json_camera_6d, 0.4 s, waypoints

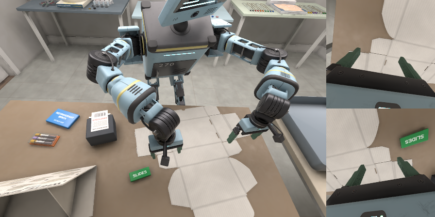R 13 175 606, 4 64 77, -98 19 -10, 91. L 341 129 661, -10 66 75, -97 10 -21, 110. Base. Camera 667, 3 -65 -76
{"right": {"position": [0.013, 0.175, 0.606], "rotation": [0.212, 0.746, -0.632, -0.976, 0.190, -0.103], "gripper": 0.091}, "left": {"position": [0.341, 0.129, 0.661], "rotation": [0.210, 0.746, -0.632, -0.973, 0.095, -0.210], "gripper": 0.110}, "base": [0.000, 0.000, 0.000]}

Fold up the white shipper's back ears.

{"right": {"position": [0.012, 0.221, 0.676], "rotation": [0.212, 0.746, -0.632, -0.976, 0.190, -0.103], "gripper": 0.091}, "left": {"position": [0.334, 0.177, 0.728], "rotation": [0.210, 0.746, -0.633, -0.973, 0.095, -0.211], "gripper": 0.090}, "base": [0.000, 0.000, 0.000]}
